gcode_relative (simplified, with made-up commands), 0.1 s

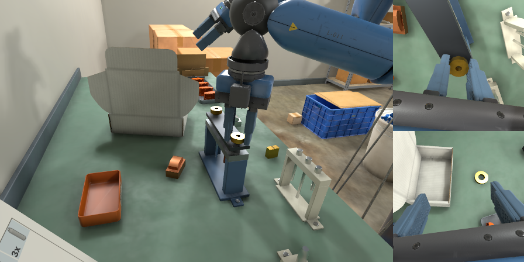R 607 -298 267, 72 -6 -69, 8 -98 17, 94. L 542 110 150, 0 0 -100, -92 38 0, 29. Base. Camera 646 540 399, -4 -87 -49, -100 3 3

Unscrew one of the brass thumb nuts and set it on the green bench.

T2 G91 G1 X0.0 Y0.0 Z0.0 A0.1 B0.0 C11.5 S22.2
